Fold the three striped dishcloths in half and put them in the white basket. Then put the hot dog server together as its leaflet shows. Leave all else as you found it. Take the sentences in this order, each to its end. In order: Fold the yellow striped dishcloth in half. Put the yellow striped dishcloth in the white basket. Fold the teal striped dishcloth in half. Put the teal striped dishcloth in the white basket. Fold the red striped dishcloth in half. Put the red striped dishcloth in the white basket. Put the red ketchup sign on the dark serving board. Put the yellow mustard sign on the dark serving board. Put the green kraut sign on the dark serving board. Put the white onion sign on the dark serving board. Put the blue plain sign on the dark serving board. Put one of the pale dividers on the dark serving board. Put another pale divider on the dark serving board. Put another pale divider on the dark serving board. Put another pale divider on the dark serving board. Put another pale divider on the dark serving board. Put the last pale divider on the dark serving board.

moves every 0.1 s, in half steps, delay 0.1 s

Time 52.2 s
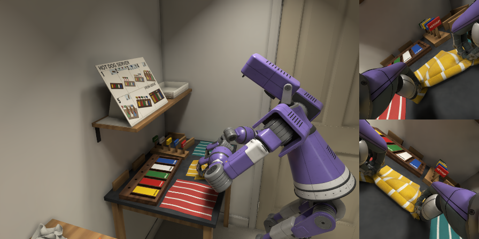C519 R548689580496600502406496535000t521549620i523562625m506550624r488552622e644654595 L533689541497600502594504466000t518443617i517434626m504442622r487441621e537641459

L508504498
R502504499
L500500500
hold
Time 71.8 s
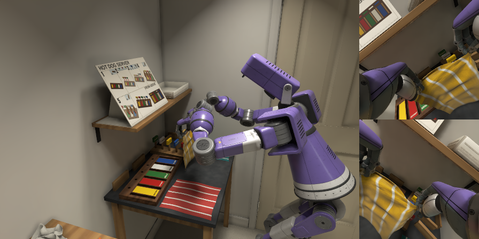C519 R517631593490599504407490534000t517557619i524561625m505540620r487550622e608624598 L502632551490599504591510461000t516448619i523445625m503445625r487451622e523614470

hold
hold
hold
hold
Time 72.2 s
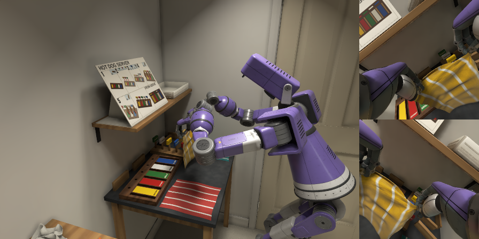C519 R517631593490599504407490534000t517557619i524561625m505540620r487550622e608624598 L502632551490599504591510461000t516448619i523445625m503445625r487451622e523614470

hold
hold
hold
hold
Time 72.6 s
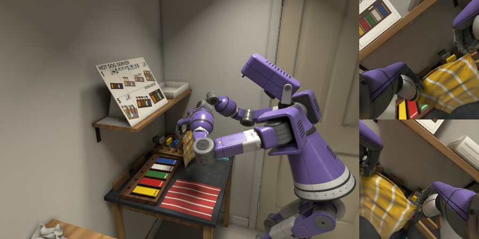C519 R517631593490599504407490534000t517557619i524561625m505540620r487550622e608624598 L502632551490599504591510461000t516448619i523445625m503445625r487451622e523614470

hold
hold
hold
hold
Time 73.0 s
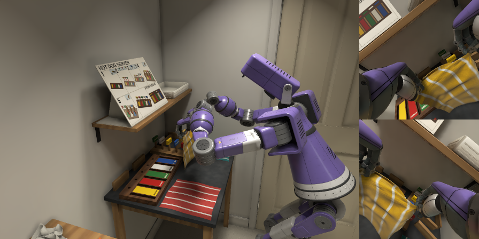C519 R517631593490599504407490534000t517557619i524561625m505540620r487550622e608624598 L502632551490599504591510461000t516448619i523445625m503445625r487451622e523614470

hold
hold
hold
R500506500500508500500 L500506500500504500500
R502512499500516500500 L502512499502510499500
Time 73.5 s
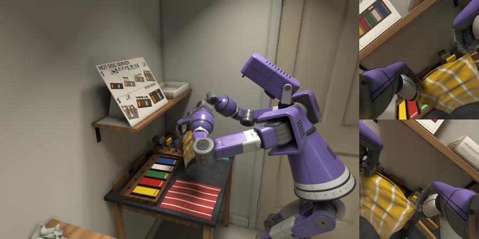C519 R517631593490599504407490535000t517557619i524561625m505540620r487550622e608624598 L502632551490599504591510461000t516448619i523445625m503445625r487451622e523614469

R504520498500520500500 L504518500501516497500
R506524499500524500500 L506522499499518498500
R508528498499526498500 L509528500499518498500
R510530497499526498500e501512493 L512530498499516498500
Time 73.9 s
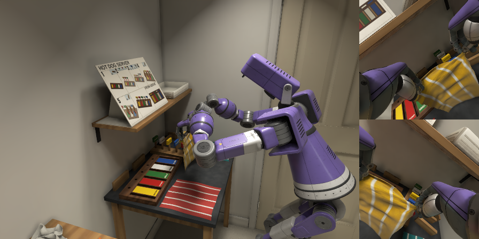C519 R518636593491600505414490550000t517557619i524561625m505540620r487550622e607627596 L503636551492600505586509450000t516448619i523445625m503445625r487451622e524616465

R513532495499522498500e505512497 L514532497500514500500
R518532495499518498500e511510503 L519532497500512500500
R525532491499516498500e516508509 L523532492499512498500
R531534490500516500500e520514507 L531532490499510498500
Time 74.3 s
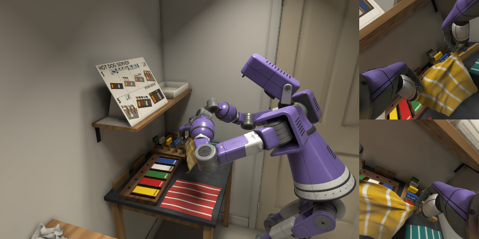C519 R521643592493600505423492563000t517557619i524561625m505540620r487550622e609629596 L506643551493600505581509441000t516448619i523445625m503446625r487451622e525619461

R535532488500512500500 L534532486499508498500
R538534486499510498500 L537532485499508498500
R537532485499508498500 L539532484
R537532485499506498500 L539534484499504498500
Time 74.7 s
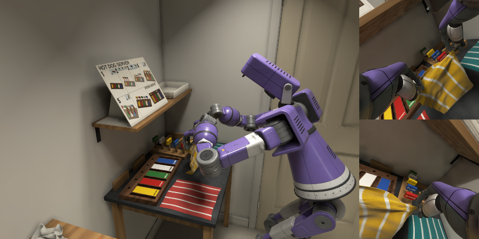C519 R529650589494600505428492569000t517557619i524561625m505540620r487550622e615635597 L514650548494600505577507436000t516448619i523445625m503446625r487451622e527622456

R536532487499504498500 L536532487
R536532487498502496500 L535532488
R535532488 L535532488499500498500
R533532489499500498500 L534530486
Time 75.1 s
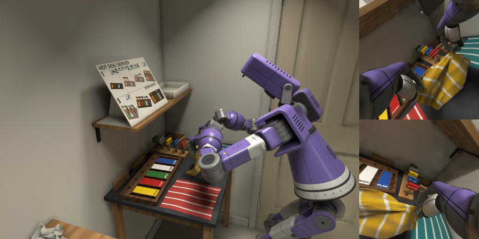C519 R537657586495600504430493571000t517557619i524561625m505540620r487550622e620640597 L522657545495600505576507435000t516448619i523445625m503446625r487451622e529625453

R534532486499500498500 L534530486498500496500e505508493
R535530488498500496500 L534532486e506508494
R535530488 L535530488497500499500
R534530486497500499500 L535530488
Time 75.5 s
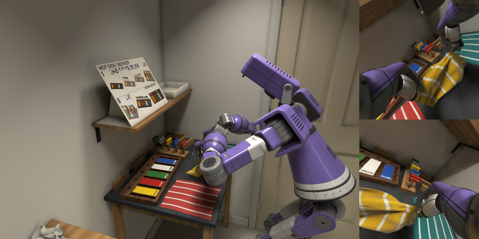C519 R544664583497600503430495571000t517557619i524561625m505540620r487550622e627645597 L529664542497600504576505435000t516448619i523445625m503446625r487451622e531628451

R534532486496500497500e531514504 L535532488498500496500
R533532489 L532532487498500496500
R533532489498498496500 L532532487496500497500
R532534487498496496500 L534532486
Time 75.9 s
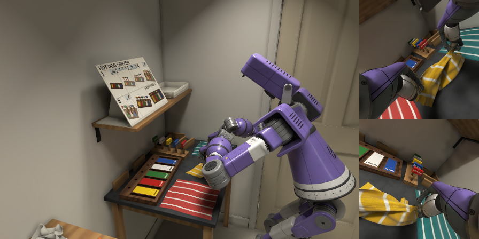C519 R552671580498600502430497571000t517557619i524561625m505540620r487550622e634648597 L537671539498600502576502435000t516448619i523445625m503446625r487451622e533632450

R533532489499496498500 L535532488498500496500
R533532489497496499500 L533532489
R532532487497494499500 L533532489
R534534486499494498500 L534534486
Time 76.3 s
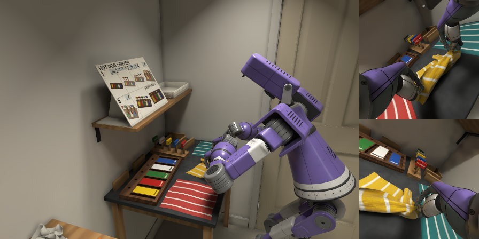C519 R559678578499600500427499568000t517557619i524561625m505540620r487550622e642651597 L544677537500600501576500435000t516448619i523445625m503446625r487451622e536636449

R534532486 L534532486
R533532489500498500500 L532532487
R528528489500496500500 L528530489e511512499
R525524491 L525524491
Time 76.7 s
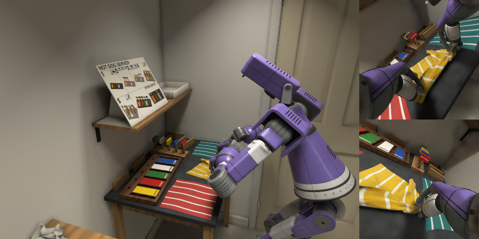C519 R566685575499600500425500566000t517557619i524561625m505540620r487550622e650653597 L551685534500600501576500435000t516448619i523445625m503446625r487451622e539640448

R517518493500498500500 L518516495
R512512496 L512512496
hold
hold
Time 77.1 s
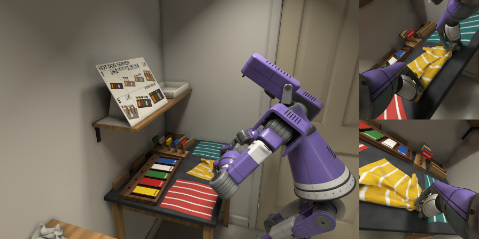C519 R570688574499600500424500565000t517557619i524561625m505540620r487550622e653654596 L555688533500600501576500435000t516448619i523445625m503446625r487451622e541641448

R500500500
hold
Rt503521486i496480492 Lt504477486
Rt502510493i496486494m500504501r500505500 Lt502488493i497514493m501505497r500495501
R501500502t499487503i497498499m500517505r500512500 Lt500510502i499499498m501494499r500489500
R503502501500498500500t499470506i498506500m500527506r500514500 L501502497498498501500t499525505i500488500m500487500r500485500
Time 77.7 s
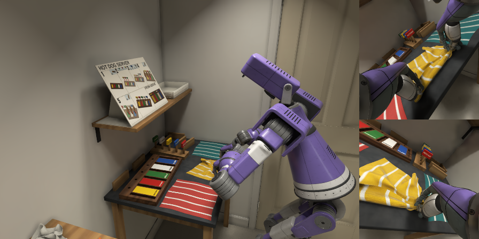C519 R570688574500600500424500565000t516557618i524561625m505541620r487553621e653654596 L555688533500600501576500435000t516448619i522444625m504446624r487448622e541641448

R503502501t500468506i497508501m500525506r501509500 Lt499528506i500488501m500486502r500490499
R503502501t498469504i498506500m499517503r500508500 L502502499i499490501r500491500
R503500501t499489501i499502500m499506500 Lt500507501m500497501
R503500501t499499500 L502502499
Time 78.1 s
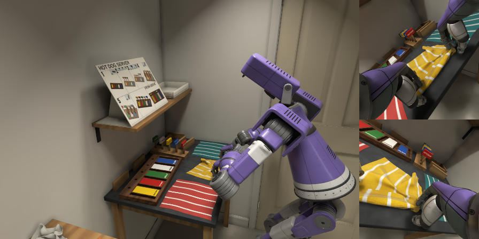C519 R570688574499600500423500564031t515522624i521569625m504566625r488567622e654654597 L555688533500600500577500436029t515475625i521432625m504431626r487433622e541642448

hold
Rr500501500
Rt500501500
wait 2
R500490500499496498500 L497488499
R499476503499494498500 L497474499499498498500
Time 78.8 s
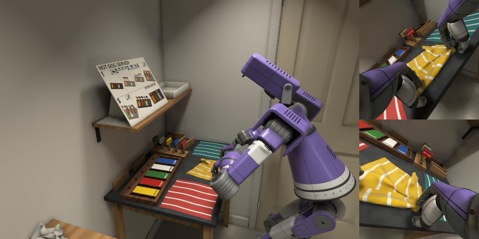C519 R571688574500600500424500564029t515525624i521569625m504568625r487569622e654654597 L555689532500600500577500436029t515475625i521432625m504431626r487432622e541642448

R496464505500490500500 L493464499499496498500
R490456507500488500500 L491456500500494500500
R485450510500486500500 L483450502500492500500
R482448512500484500500 L478448505500492500500
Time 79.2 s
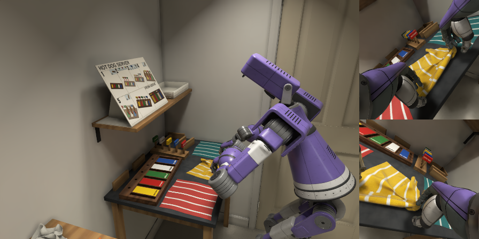C519 R569680575500600500418500558029t515525624i521569625m504568625r487569622e651650601 L553680532500600500579500439029t515475625i521432625m504431626r487432622e539640450

R479454511500486500500 L475454504498494501500e479480516
R477460512500488500500 L477462503498494501500
R482472509500490500500 L480472504500494500500
R488482507500494500500 L486482503
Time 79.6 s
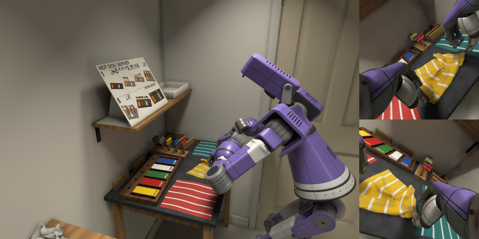C519 R565671577500600500414500550029t515525624i521568625m504568625r487569622e648647603 L549671533500600499582500442029t515475625i521432625m504431626r487432622e536637452

R493492504 L494492501
R496498502500498500500
R500500500
hold
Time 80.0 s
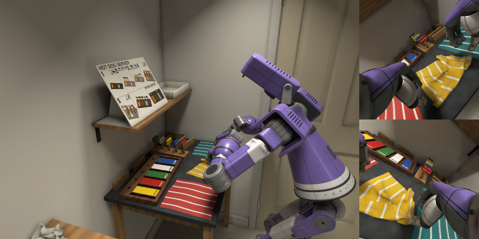C519 R563669578500600500412500547029t515525624i521568625m504568625r487569622e646645604 L547669533500600500582500443029t515475625i521432625m504431626r487432622e535636453

R500500500 L498500501
R493502504 L489502506
R483506507499498498500 L482504512499502498500
R475508509498496496500 L471508518
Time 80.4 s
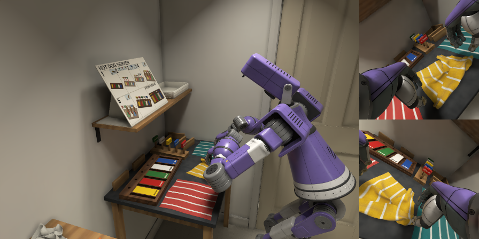C519 R562669579501600500411501547029t515525624i521568625m504568625r487569622e645645604 L545669535501600499582499443029t515475625i521432625m504431626r487432622e534635453

R469512510498494496500 L462512523499502498500
R464514513498494496500 L459516525498504496500
R464518513498492496500 L457518525498504496500
R464520513499494498500 L456520528498504496500
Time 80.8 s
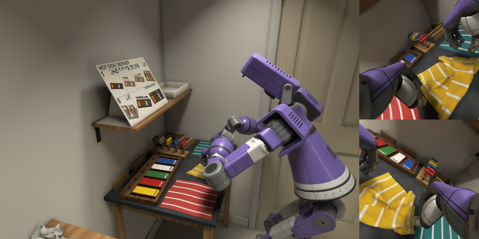C519 R556672581504600498410504543029t515525624i521568625m504568625r487569622e642645604 L538672539503600498581496441029t515475625i521432625m504431626r487432622e534635454

R465522512499494498500 L458522527498504496500e493494513
R466522514498494496500 L460522524499504498500
R468524513498494496500 L459524525499504498500
R466526514498496496500 L458526527498504496500
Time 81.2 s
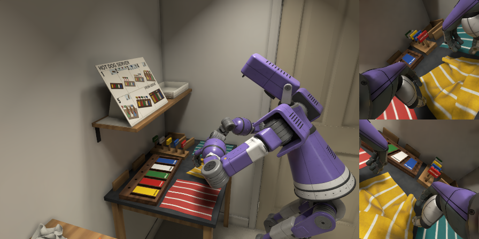C519 R548677584507600497408507539029t515525624i521568625m504568625r487569622e637644602 L529677545505600496579494439029t515475625i521432625m504431626r487432622e533634456

R465528512498496496500 L456528528498506496500
R468532513499496498500 L460532526498504496500
R474536512499496498500 L466536521497502499500
R486536508e493500495 L482536512500502500500
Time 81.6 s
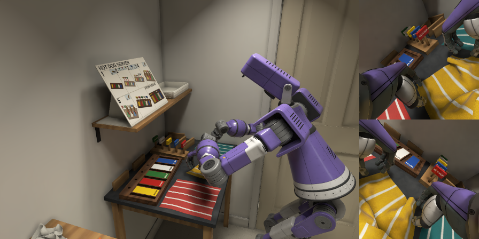C519 R541684587509599496407510535029t515525624i521568625m504568625r487569622e632644600 L520683551508599494577490437029t515475625i521432625m504431626r487432622e532635461

R496532502 L493532504
R500526500 L500526500
R502520499 L502520499500500500500
R500510500
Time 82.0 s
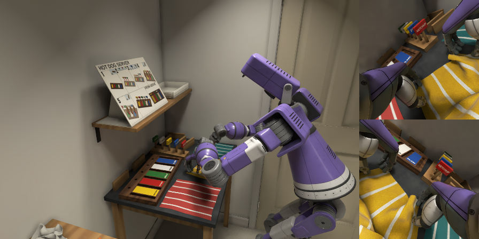C519 R540690587510599496407510535029t515525624i521568625m504568625r487569622e631646599 L518690552508599494576490436029t515475625i521432625m504431626r487432622e534637463

hold
R500500500 L500500500
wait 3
R500502500 L500502500
hold
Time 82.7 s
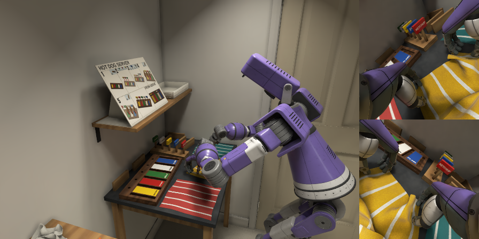C519 R540691587510599496407510535029t515525624i521568625m504568625r487569622e632646598 L518691552508599494576490436029t515475625i521432625m504431626r487432622e534637463

R500504500 L500504500
R500504500 L500504500
R502504499 L500504500
R502506499 L502506499
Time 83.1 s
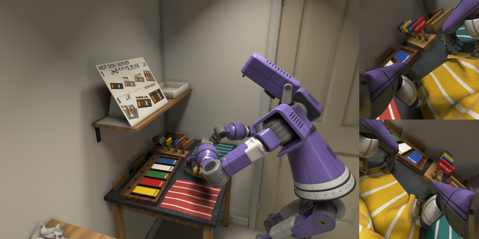C519 R540691587509599496407510535028t515525624i521568625m504568625r487569622e632646598 L518691552508599494576490436029t515475625i521432625m504432626r487432622e534638463

hold
L501504497
R502504499501500497500
Ri501500501
Li500500501
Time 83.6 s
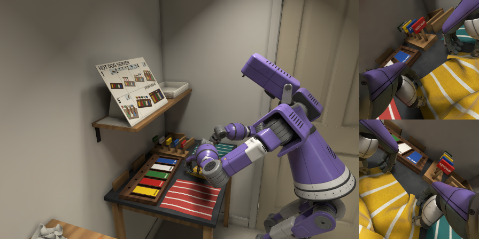C519 R540691587509599497407510535029t515525624i521568625m504568625r487569622e632646598 L518691552508600494576490436029t515475625i521432625m504432625r487432622e534638463

hold
R500506500
R499506503 L499504498
R496504505i500501500 L497504495497498499500m500500499
R493504508 L496504493497496499500
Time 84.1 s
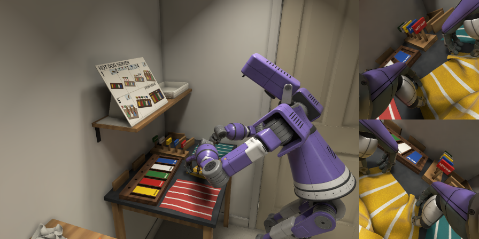C519 R540691588509599497407510535028t515525624i522567625m504568625r487569622e631646598 L518691551508600494576490436029t515475625i521432626m504431626r487432622e534638463

R491504512 L493504490497494499500
R488504516499500498500i500505501 L492504489497494499500
R485504515 L492504489500494500500i500500499m500500501
R485504515i500507501 L492504489500494500500
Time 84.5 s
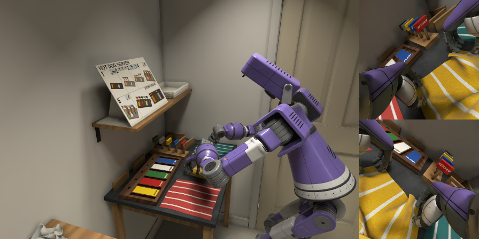C519 R538691590510599496407511535027t515525624i521564625m504568625r487569622e629645598 L517691550508599493578490439028t515475625i521432626m504431625r487432622e534638462

R485504515500500500500 L490504490497492499500
R485504515i499509502 L491504491497492499500
R483506514 L492504493500494500500
R482506512i500509502 L489504492500494500500i499499501
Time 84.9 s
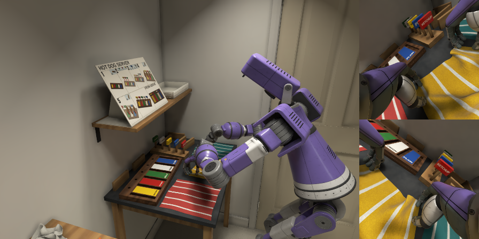C519 R535691592510599496407511534027t515525624i521565624m504568625r487569622e627644598 L516691548509599493581489442028t515475625i521433625m504432625r487432622e534638461

R483506511i500511502 L487504493500492500500i499498501
R482506512 L486504494497492499500
R482506512i500513502 L485504497497492499500m500498501
R482506512i501513502 L479506500500492500500
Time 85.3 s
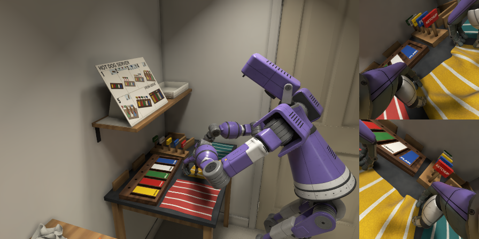C519 R532691594510599496407511534026t515525624i520564624m504568625r487569622e624643597 L514691547509599494583489446027t515475625i521433625m504433625r487432622e534638461

R482506512i501514502 L478506501500492500500i500496501
R483506511i501514502 L479506502500492500500i500495501
R484506509i501514502 L481506503498494501500i500494501m500496501
R488506507i501514502 L485504501498496501500i500493501
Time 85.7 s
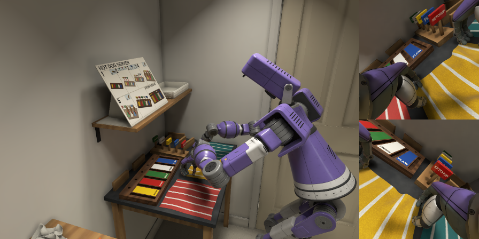C519 R528691596510599496407511534028t515525624i521567625m504568625r487569622e620641596 L510691547509599495587489451026t515475625i521435625m504434625r487432622e534638463

R491506505 L488504502500496500500i500492502m499495501
Lm499495501
Li501492502
Li501491501m500496501
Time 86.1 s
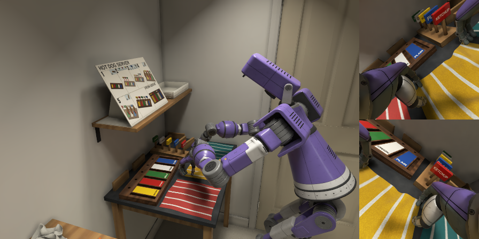C519 R527691597510599496407511534029t515525624i521568625m504568625r487569622e620641596 L509691548509599495588490453027t515475625i521435625m504431625r487432622e534638463

Li501490501
R496506502 L496504500
R498496501501500502500 L498494501i500491501
R503486501502500504500 L503484501501502502500
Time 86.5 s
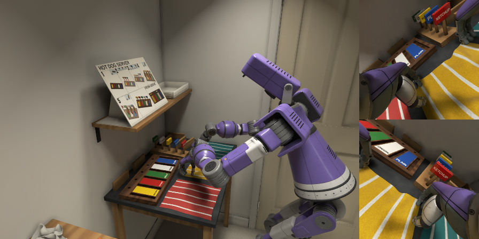C519 R527691597510599496407511534030t515525624i521570626m504568625r487569622e620641596 L509691547509599495588490453030t515475625i521431625m504430625r487432622e534638463

R510478497503500505500i500506501 L513476500503504505500m501500500
R516474491504500507500i499492499 L523472497504504507500i500504500m500503500
R526480488503500510500i499489498 L536478499506506508500i500507500
R531484486504500512500i500490498 L546484500506510508500
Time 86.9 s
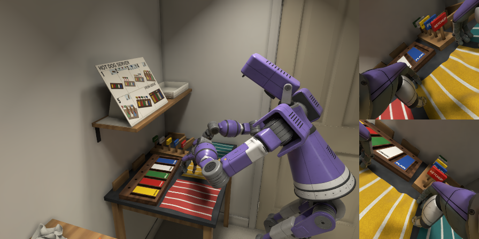C519 R530686596504600499406504535031t515525624i521573626m504568625r487569622e625642598 L513686547504600498586496450031t515475625i521428626m504431626r487432622e534637460

R539490484504500512500 L555490500506512511500
R540492481504500512500 L559490500506512511500
R541496480503500510500 L560496502507510510500
R542498482503500510500 L558498503507510508500
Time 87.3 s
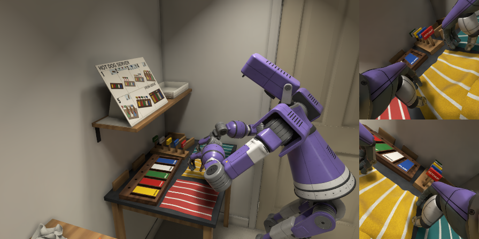C519 R537684592496600502406495535029t515525624i521568625m504568625r487569622e634645600 L524684548497600502582504443029t515475625i521431626m504431626r487432622e536639457

R544504481502500508500 L560504506506510506500e509514500
R546508480502500508500 L563508507504510507500e512516505
R544512481504500507500 L558512507504508507500e514520506
R537516485503500505500 L548514506505506504500
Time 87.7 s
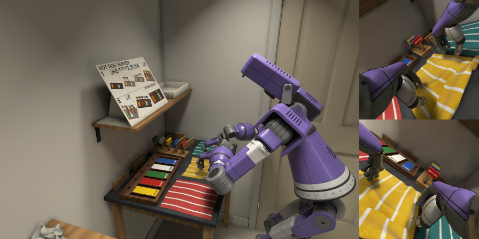C519 R547685588488599504407487535028t515525624i521568625m504568625r487569622e647649600 L538685549491599507577512437029t515475625i521431626m504431626r487432622e539643457

R524522489 L530522502
R509524495 L512524501501502502500
R504524498500500500500e504502500 L503524501
R502520499 L500520500
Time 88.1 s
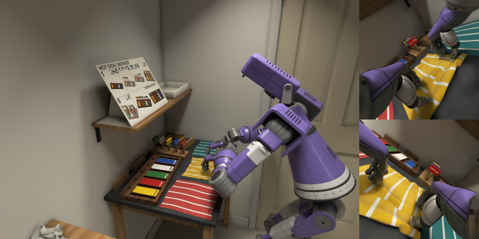C519 R551690586487599505407486534028t515525624i521568625m504568625r487569622e651651599 L542690550489599508576514436029t515475625i521431626m504431626r487432622e542646457

R501510502 L500510500
hold
hold
hold
Lt500499500
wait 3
L500504500
hold
R498502501t500500501 L498502501t500500499
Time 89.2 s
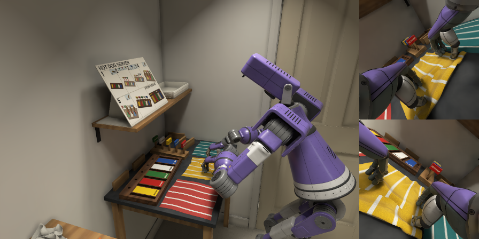C519 R551691586487599505407486534028t515525624i521568625m504568625r487569622e652651600 L542691550490599509576513436028t515474625i521431626m504431626r487432622e542647457

L498502501
R500504500
hold
hold
Lt501500501
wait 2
L500502500
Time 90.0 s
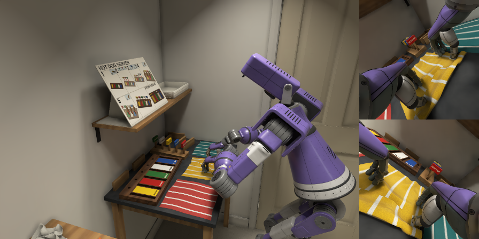C519 R551691586487599505407486534028t515525625i521568625m504568625r487569622e652651600 L542691550490599508576513436028t515475624i521431626m504431626r487432622e542647457

R504504500 L504502498
R510504497t501500499 L507502496
R514504497 L510504497
R516504496t501497500 L512504496
R517502493 L515502494
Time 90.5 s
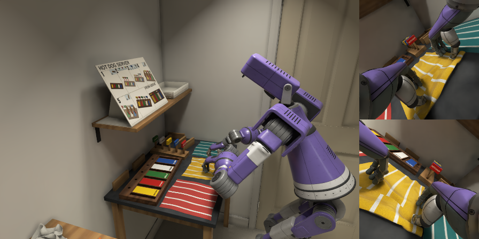C519 R553691586487599505407486535025t516528624i521568625m504568625r487569622e654651600 L543691549489599509576514436026t515472624i521431626m504431626r487432622e543647457

R517504493t500496501 L513504495t501504501
R516504496t499495501 L512504496
R512504498t499494501 L510504497t500505501
R508506498t499493501 L508504498t500506501
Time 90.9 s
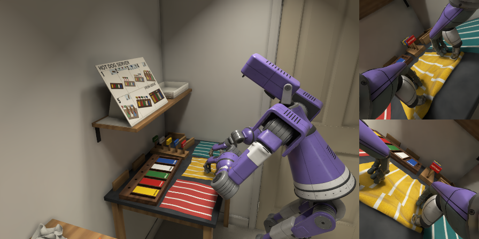C519 R556691584487599505407486534025t516528624i521568625m504568625r487569622e657651600 L546691548489599509576514436025t515471624i521431626m504431626r487432622e544648456

R506506499 Lt500507501
Rt499492501 Lt500508501
hold
Rt499491502 Lt501508501
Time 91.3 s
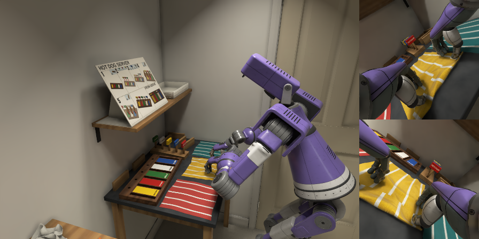C519 R557691584487599505407486534026t516528624i521568625m504568625r487569622e657651600 L546691548489599509576514436027t515473624i521431626m504431626r487432622e544648456

Lt501508501
Rt498490502 Lt501508501
R504506498 L504504498t501508501
R507506496 L507504496
R513506495t499490501 L510504497t500508501
R518506495 L513504495
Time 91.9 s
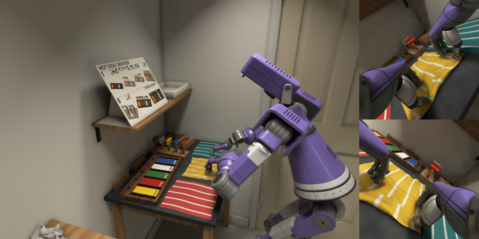C519 R558691584487599505407486534027t514526624i521568625m504568625r487569622e658651600 L547691548489599509576514436029t515475624i521431626m504431626r487432622e544648456

R520506494 L515504494
R521506493 L517504493
R523506492 L517504493502500499500t501506501
R523508492t499492501 L517504493
